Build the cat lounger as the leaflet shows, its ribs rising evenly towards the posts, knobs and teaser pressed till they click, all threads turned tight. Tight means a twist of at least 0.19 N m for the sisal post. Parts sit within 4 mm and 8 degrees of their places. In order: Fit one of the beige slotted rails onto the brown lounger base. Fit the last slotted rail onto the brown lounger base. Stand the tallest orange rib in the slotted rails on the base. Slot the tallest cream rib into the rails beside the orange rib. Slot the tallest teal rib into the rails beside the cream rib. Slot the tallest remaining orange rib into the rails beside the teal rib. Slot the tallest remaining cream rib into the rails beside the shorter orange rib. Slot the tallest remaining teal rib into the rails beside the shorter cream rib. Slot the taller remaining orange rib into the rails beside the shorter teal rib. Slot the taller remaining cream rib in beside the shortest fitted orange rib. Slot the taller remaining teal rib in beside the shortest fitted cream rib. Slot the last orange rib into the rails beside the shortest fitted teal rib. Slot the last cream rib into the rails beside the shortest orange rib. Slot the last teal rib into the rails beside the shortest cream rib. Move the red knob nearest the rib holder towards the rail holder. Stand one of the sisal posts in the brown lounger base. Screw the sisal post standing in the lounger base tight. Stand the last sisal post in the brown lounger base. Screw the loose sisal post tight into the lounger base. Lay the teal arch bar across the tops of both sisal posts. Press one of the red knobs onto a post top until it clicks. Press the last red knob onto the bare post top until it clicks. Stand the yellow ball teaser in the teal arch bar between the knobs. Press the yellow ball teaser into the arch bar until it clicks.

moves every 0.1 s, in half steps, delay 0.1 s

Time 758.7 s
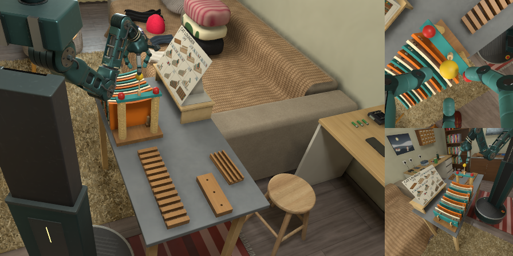C541 R463704575502600502426503432054t500465652i531518653m469518653e432700523

R503504499499500502500
hold
hold
R500516500
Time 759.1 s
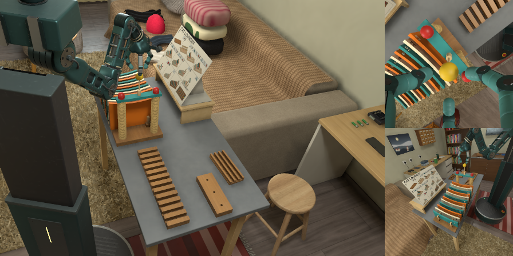C541 R463705574500600500426500432054t500465652i531518653m469518653e434699523

R502530501
R502538501498500499500
R500538500
R498534499
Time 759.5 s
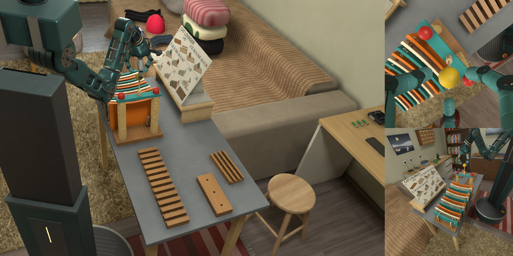C541 R464710574501600500426500432054t500465652i531518653m469518653e433701521

R498530499
R500518500
hold
hold
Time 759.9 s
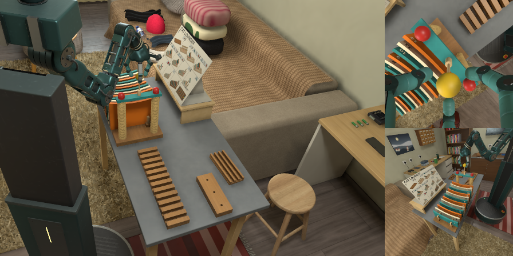C541 R464715574501600500426500432054t500465652i531518653m469518653e431704518

Rt500502500i497498499m503498499
Rt500505500i495497500m505497500
Rm505497500
Rt500505500i496498500m504497500
Rt500505500i495497500m505497500
